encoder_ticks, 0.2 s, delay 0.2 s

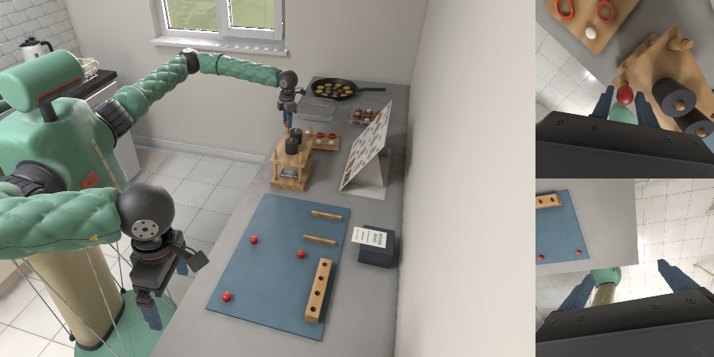R joints -15 124 24 106 123 -86 26, 653 -486 1312, 0 0 -100, 0 -100 0, 110. L joints 121 80 -122 99 -85 87 47, 682 661 1056, 0 0 -100, 50 -87 0, 38. Torso joints 690. Base. Camera 935 -865 1900, -18 78 -60, 98 21 -3
1882,3459,2316,3255,3448,1069,2348,110,3423,2961,660,3171,1075,3041,2583,38,690,0,0,2048

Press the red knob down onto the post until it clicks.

1882,3459,2316,3255,3448,1069,2349,110,3431,2962,672,3171,1079,3060,2584,38,690,0,0,2048
